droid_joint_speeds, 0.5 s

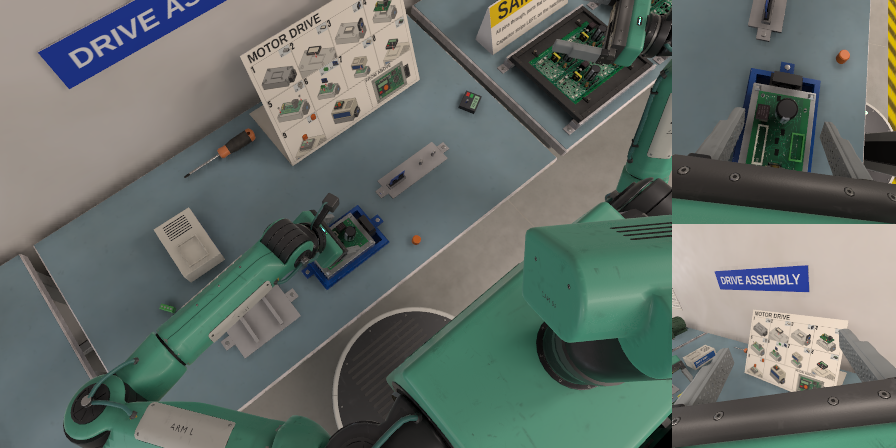R joints -4 32 60 128 -78 79 -30, 408 -472 415, 84 54 -7, 55 -84 5, 110. L joints 63 42 -91 122 -111 49 -10, 420 14 104, 0 -59 -80, -100 0 0, 79. Torso joints 733. Base. Camera 174 228 1064, 27 -22 -94, -62 -79 1

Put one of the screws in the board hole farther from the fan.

[-0.11, 0.09, -0.24, 0.01, -0.10, 0.16, -0.26, 0.80, 0.03, 0.41, 0.06, 0.10, 0.04, -0.12, 0.09, 0.28, 0.000, 0.000, 0.000, 0.000]
